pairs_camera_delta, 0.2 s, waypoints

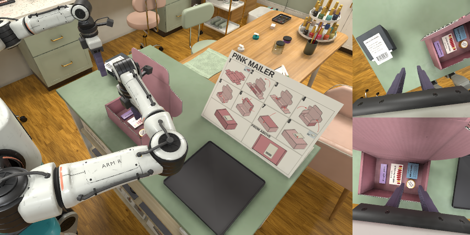R -128 12 921, 9 58 81, 68 56 -48, 48. L -319 -203 1043, 5 68 73, 47 63 -62, 40. Base. Camera 776, 0 -68 -74

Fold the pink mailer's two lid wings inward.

R: position x=+13 y=-22 z=-36 rotation rx=+6.2 ry=-0.1 rz=+11.8 | L: position x=+15 y=-7 z=-6 rotation rx=-0.5 ry=+8.6 rz=+7.4
